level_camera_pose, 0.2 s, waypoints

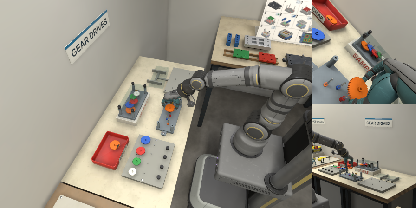R 59 708 597, 0 100 1, -95 0 31, 25, tips 13 13 104, 13 65 105, 5 38 53. Base. Camera 791, -1 75 66, 100 1 0
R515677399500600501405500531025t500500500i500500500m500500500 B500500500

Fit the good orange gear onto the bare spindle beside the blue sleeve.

R513680389500600500405500531010t501517497i502483497
